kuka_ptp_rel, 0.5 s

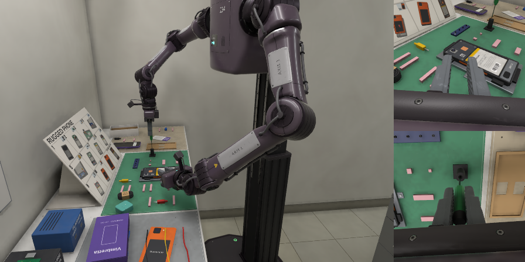R joints 48 72 -86 105 -56 -22 -54, 351 -337 128, 3 0 -100, -16 -99 -1, 14. L joints 7 36 -62 76 -12 34 -166, 354 6 90, 31 -93 -21, -95 -31 0, 20. Torso joints 935. Base. Camera 504 862 562, -30 -89 -34, -95 32 0

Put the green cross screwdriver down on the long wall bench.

R: PTP_REL {A1 -3.01, A2 -3.78, A3 -1.52, A4 -5.89, A5 5.21, A6 -0.41, A7 -3.27}
R: GRIP(0.0)
